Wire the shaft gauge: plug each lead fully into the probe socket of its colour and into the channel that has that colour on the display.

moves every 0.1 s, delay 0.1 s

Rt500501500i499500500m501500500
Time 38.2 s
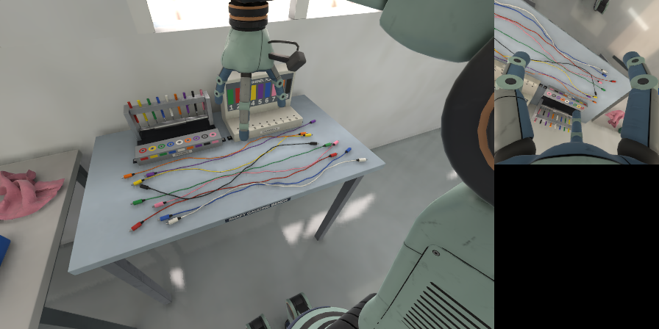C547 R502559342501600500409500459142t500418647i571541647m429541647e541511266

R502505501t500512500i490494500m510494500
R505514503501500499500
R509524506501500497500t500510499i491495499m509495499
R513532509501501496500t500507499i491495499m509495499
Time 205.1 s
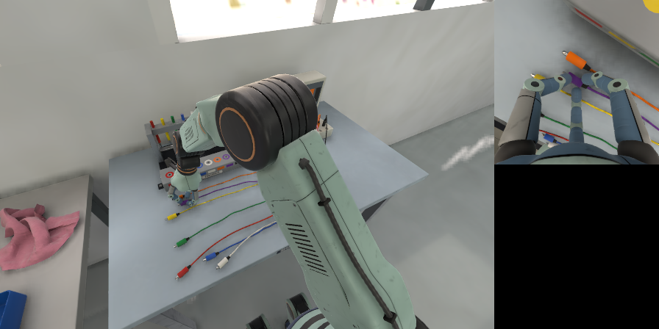C547 R446654349478597491589524539018t500483646i515509645m486508646e506540304

R496505497
R495506496499500502500
R496506497497500506500m501500500
R498506499494500511500t500500501i496497498m505497498
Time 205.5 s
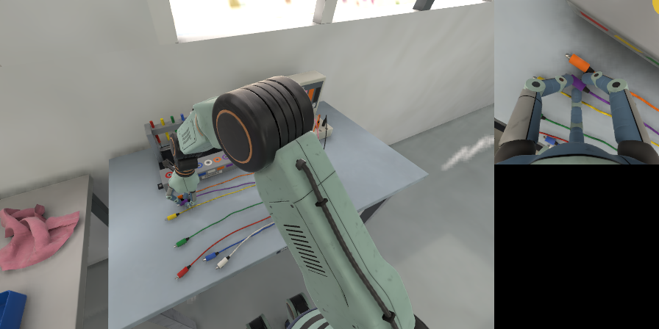C547 R444655348475596490588527538018t500484645i515509647m484509647e506540304

R500507500493500515500t500503499i493496496m508496496
R503507501492500517500i494496497
R503506501492500518500
R503505502492500518500t500504499i496498498m506497497
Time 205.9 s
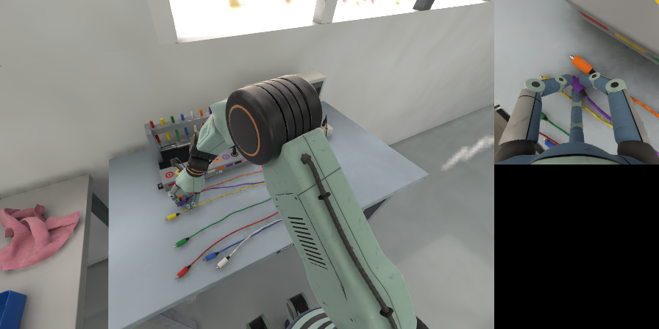C547 R444656348453586480579551534013t500485645i512506645m487507645e510542309

R502505502493500517500t500505498i494498497m507496497
R501504501496500511500t500506498i493497497m508496497
hold
Rt500507497i493497497m509497496
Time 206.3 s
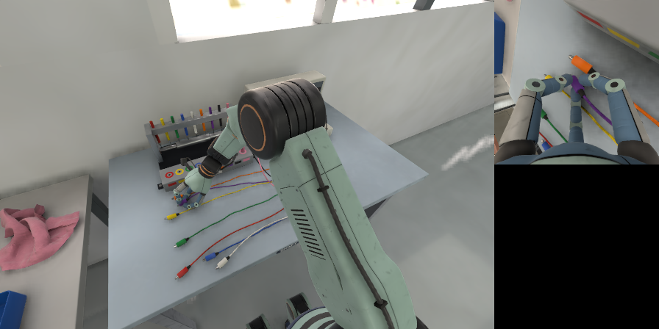C547 R444656348440576474569565530012t500484646i512505644m487505645e512545313

hold
hold
R500492502501499498500t500511495i488495493m513494493
R502481504502499496500i487494493m514494493
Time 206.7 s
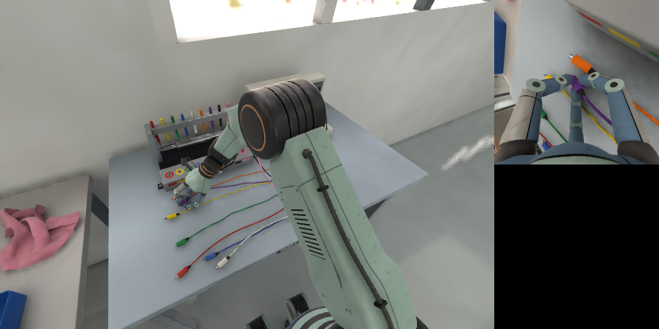C547 R445655348441576474570564531012t500485645i512505644m488506645e513544312

R506472507504498493500t500512494i486494492m515492492
R510470510506497489500t500509495i488495493m513493493
R514474514507496486500i488495494
R517480517507495485500t500511494i486493492m515492491
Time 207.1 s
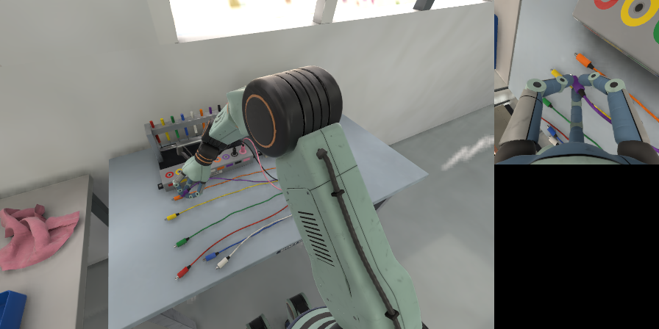C547 R449643352454586478577551538011t500486645i512505644m488507645e515538307

R519484519508495485500t500510495i487494493m514492492
R520487519509495484500t500511494i485493491m516491490
R521490518510495484500t500513493i483492490m518490489
R521492519510495485500t500514493i482491489m519489488
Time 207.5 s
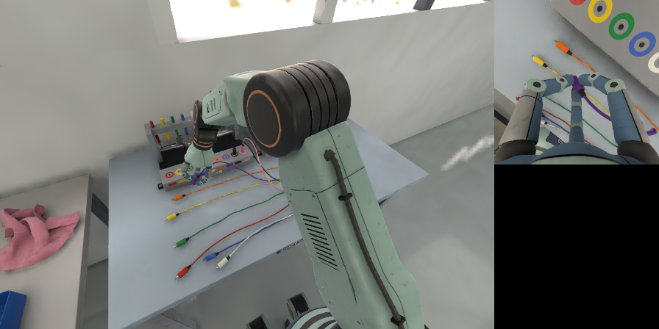C547 R459638361477596488583526549011t500486645i512505644m488507645e515536304

R521492519510495485500
R521493519510495485500
R520493519511495485500
R520494519511495486500
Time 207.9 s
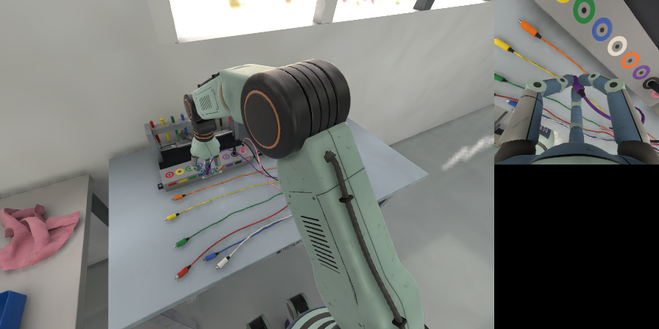C547 R469635370499600502582500558010t500487645i512505644m488506645e514535303

R519495521511495486500
R519496522511496486500
R518498525511495486500
R515501528511495487500
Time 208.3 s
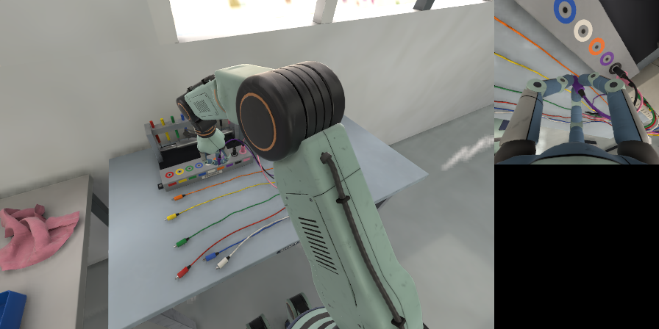C547 R478632380518597518575474561010t500487645i512505644m488506645e512537304

R509506531510496489500
R503510531509497491500
R500510524506497493500
R499507515503498496500
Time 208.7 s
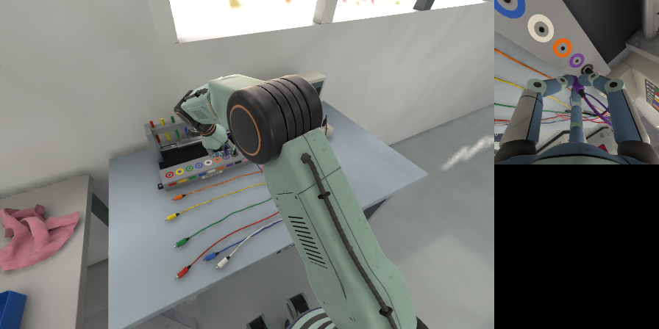C547 R480635393530590531567457561010t500486645i512505644m488506645e508544309

R500503507t500511494i485494492m516492491
R500501502501500500500t500509496i488495494m513493493
R500501500
hold
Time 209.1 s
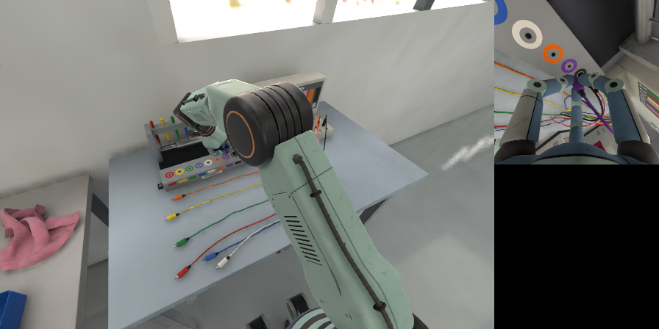C547 R480636395531589532566455560011t500486646i512505645m488507645e508545310

Rt500509495
hold
hold
R496504502
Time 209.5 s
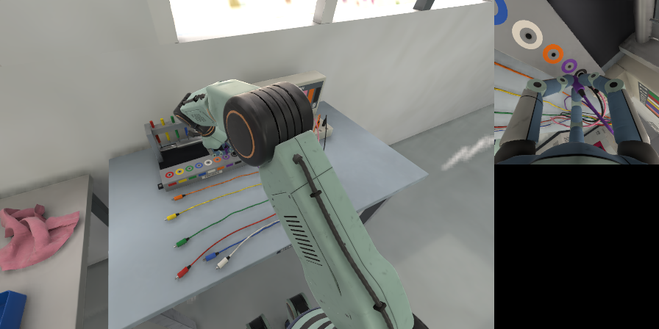C547 R480636395531589532566455560011t500486645i512505645m488507645e508545310

R493508504
R495509503
R500508502
R503507501500500501500
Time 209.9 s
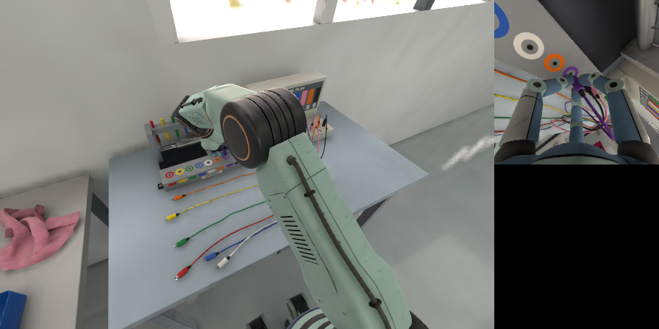C547 R479640396531589532566455560011t500486645i512505645m488507645e506548311

R503506500499500501500
R501507500496500505500
R501509501492500509500
R501510502489500511500t500510495i485493492m515491491
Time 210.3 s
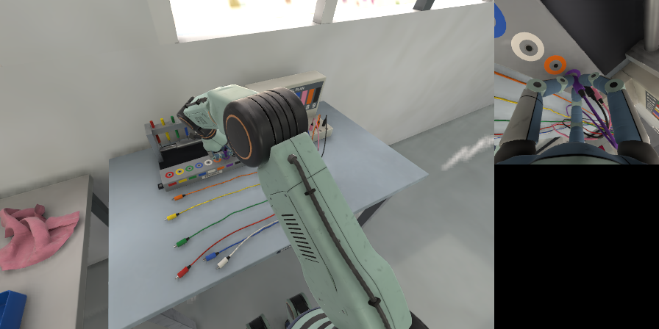C547 R479642396524593527569464563010t500487645i512506645m488507645e508549313

R501512502488500512500t500511495i483492490m517489490
R500511501491500509500t500512494i481491488m518488488
R500509500495500505500t500511494
hold
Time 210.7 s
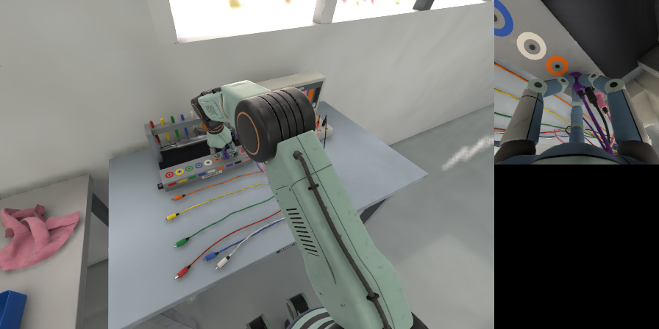C547 R479643397512598516573480566009t500488644i511505644m489507644e511550317

Rm517489489
R499508500
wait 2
R499504500t500506497i490496495m509494495
R499500500t500499500i499500500m501500500
R499499500t500498500i502501500m499501500
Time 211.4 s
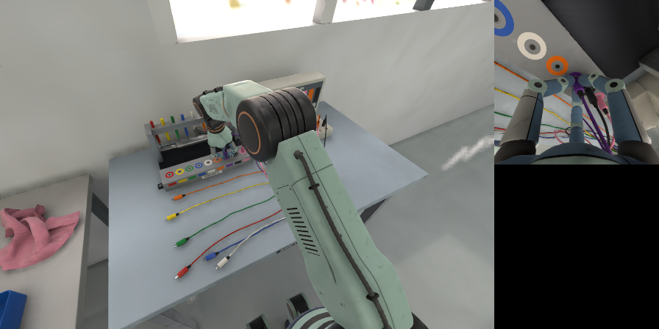C547 R479643397512598515573481566010t500488645i512505644m488508644e511550316

R498496499t500496500i503502500m497502500
R496489497499500501500
R492482493498500502500
R484478485496500505500
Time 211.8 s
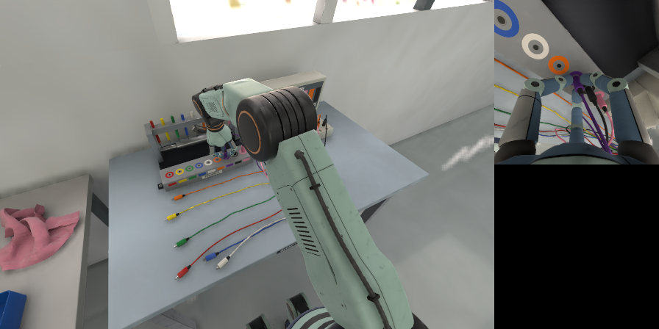C547 R478640395511598514573483566018t500484645i515507644m485510645e512548315

R476478477493501508500m501499500
R470487469491504509500t500498501i501501501m500500501
R467497463490507510500t500497502i503503502m496501502
R467505460491510509500t500501500i499501500m500499500
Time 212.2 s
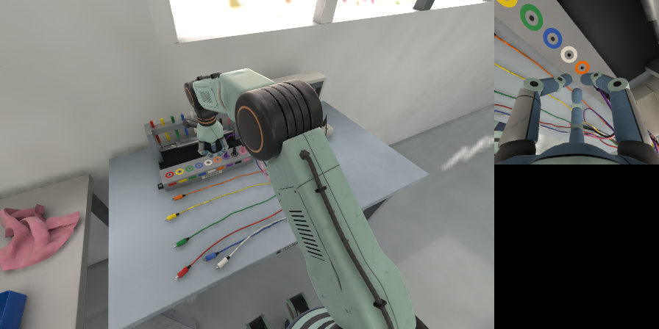C547 R466633384500600504577498564019t500482645i515508645m485510645e511544311

R468509460492511509500t500500501i500501502m500500501
R468512460492511509500t500502499i498499499m503498499
R469515461492510509500t500499501i500500501m501500501
R473517466494509508500t500503499i497499499m503498499
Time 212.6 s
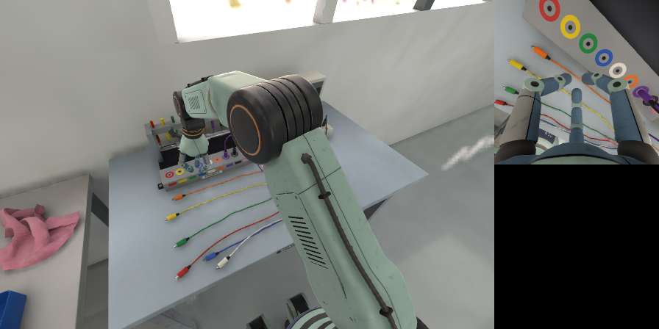C547 R452637366486599493585515550019t500483646i515509646m485509646e508541306

R479518473495507507500t500499501i502501501m499501501
R486515483497504505500i501500501m499500501
R492511491498502503500
R497506496
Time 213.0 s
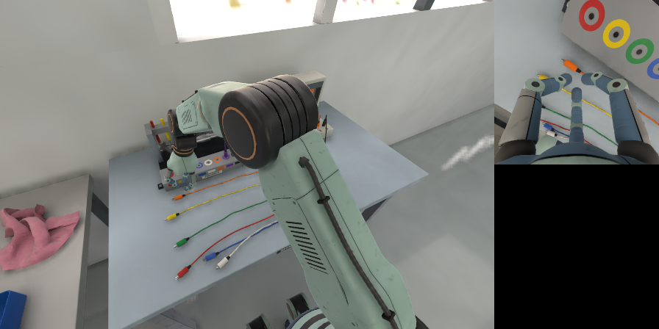C547 R443644356477597489587525542020t500482647i516509646m485509647e506541305

hold
R500500500
R500500500
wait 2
R500499497500497499500t500494500i505503500m495503500
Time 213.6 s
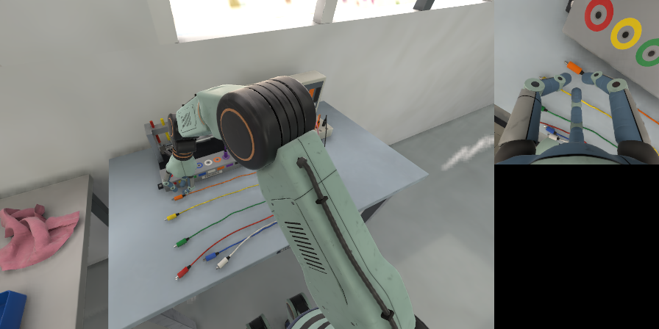C547 R443645355476596488587526541020t500482647i516509647m484509647e506541305

R499497494500494496500t500483500i515509500m485509500
R498494491500490494500t500476500i521513500m479512500
R498493489501488492500
R497492487501486491500
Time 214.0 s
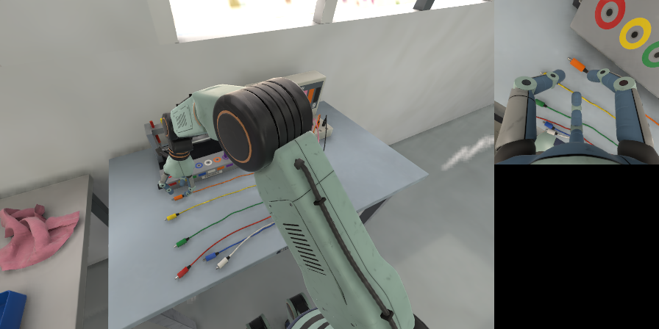C547 R443643352484598486584521551057t500463647i531518647m469518647e504541303

R497491486501485490500
R498492487501486491500
R498494488502489493500
R498496492501492495500
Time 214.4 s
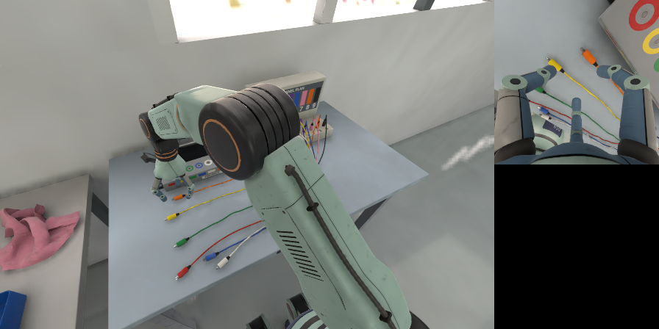C547 R442640347500599487573509567070t500457647i537522647m463521647e500542300

R499497495501495496500
R500499498
hold
hold
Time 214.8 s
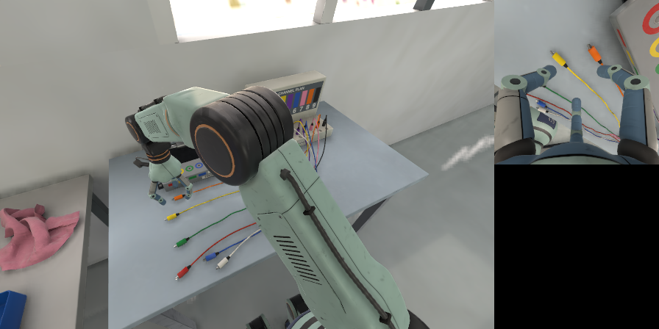C547 R442639345505599488569505572070t500457647i537522647m463521647e499542299

hold
hold
R499506502
R498512503
R497518505
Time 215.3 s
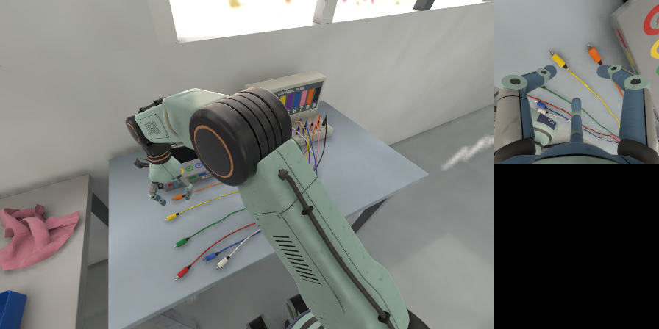C547 R441641345505599488570505572070t500457647i537522647m463521647e498544300

R497521507499500500500
R498519506
R498515504
R498516502
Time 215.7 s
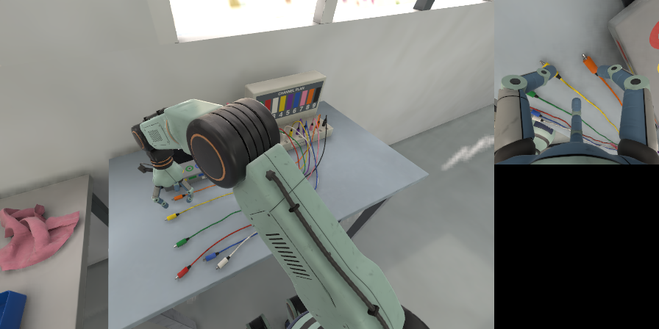C547 R440649348505599487569506572070t500457647i538522647m463521647e495549303

R499519501t500506500i495497500m506497500
R500513499t500502500i498499500m502499500
R501504497t500506498i492495498m508496498
R502500494t500506500i496497500m505497500
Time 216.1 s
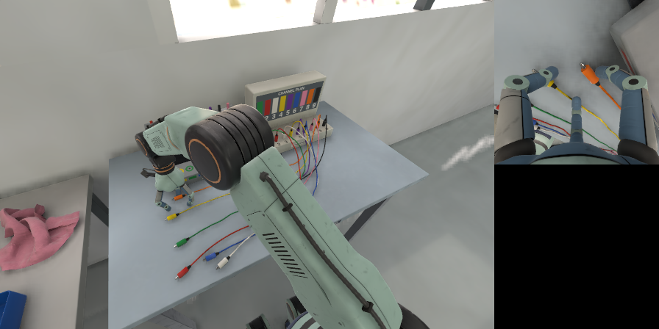C547 R440654347505599487569505572062t500461646i534520646m466519647e494551304

R503500493t500505500i496497500
R503500492t500504501i497498501m503498501
R503500493t500502500i498499500m503498500
R504500493t500507498i491495497m510494497
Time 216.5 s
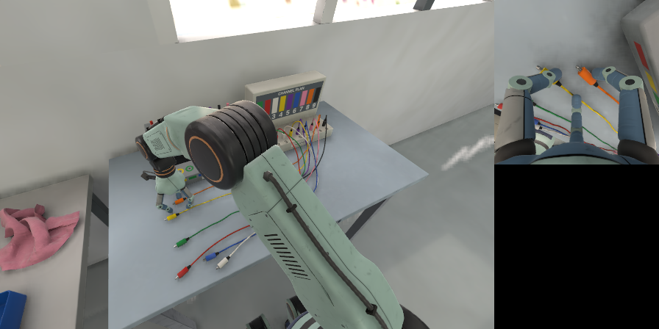C547 R442655344505599487570505572051t500467647i530517647m471516647e495549303

R503499494t500502499i497499499m503498499
R501492496t500506499i493496499m507496498
R500486499t500508501i494497501m506497501
R501483501t500509501i495497501m508496501
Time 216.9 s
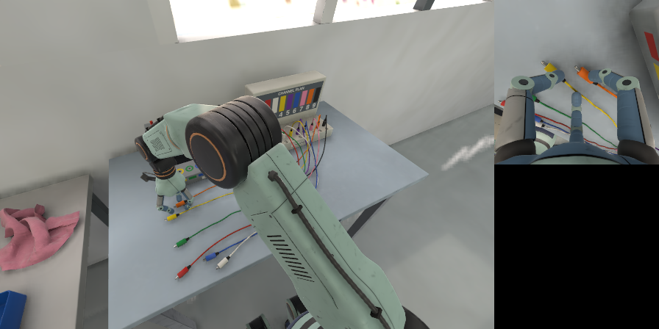C547 R442651343505599488570505572035t500473646i523513645m479512645e496546301

R501483502499501502500i502501501m501500501
R502487506499505505500t500504499i494496498m506497498
R505492511498508508500t500503500i497498500m502499500
R506496514498509510500
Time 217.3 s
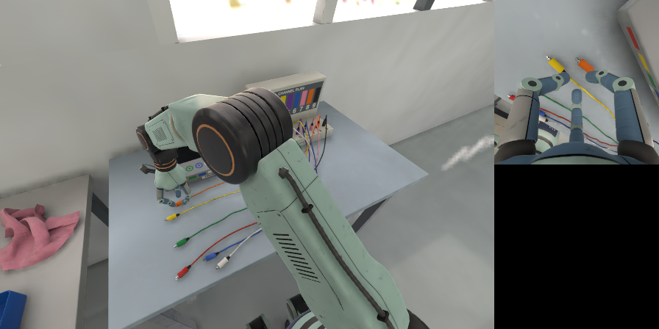C547 R443646345498599486573511567023t500480646i518511645m484509645e501542301

R506498514498510511500i498499501
R506499512498510510500i500500501
R504499510499508508500t500505498i494496497m507496497
R503500507499505505500t500501500i498499500m500499500
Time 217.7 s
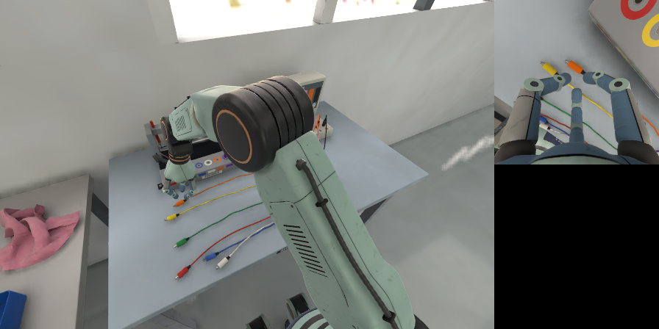C547 R445645350481597485579524556020t500482646i517510646m485509646e506540303

R502500504499503503500t500504499i495497498m505497498
R501501502500502502500t500498501i501501501m497501501
R500500501i501501501
Rm497502502
